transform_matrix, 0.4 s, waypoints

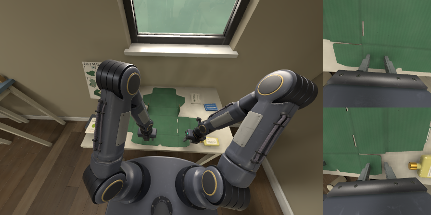R 310 -158 20, 0 26 -97, 0 -97 -26, 40. L 309 107 15, 0 0 -100, -1 -100 0, 40. Base. Head 3 54. Camera 44 3 750, 59 4 -81, 6 -100 0
right matrix: 1.000 -0.005 0.000 0.310 -0.005 -0.966 0.258 -0.158 -0.002 -0.258 -0.966 0.020; gripper: 0.040
left matrix: 1.000 -0.009 -0.002 0.309 -0.009 -1.000 0.000 0.107 -0.002 0.000 -1.000 0.015; gripper: 0.040
base: 0.000 0.000 0.000
head: 0.061 0.943

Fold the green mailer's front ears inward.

right matrix: 1.000 -0.005 0.001 0.310 -0.005 -0.967 0.256 -0.147 0.000 -0.256 -0.967 0.020
left matrix: 1.000 -0.008 -0.003 0.310 -0.008 -1.000 -0.005 0.107 -0.003 0.005 -1.000 0.009
base: 0.000 0.000 0.001
head: 0.060 0.943
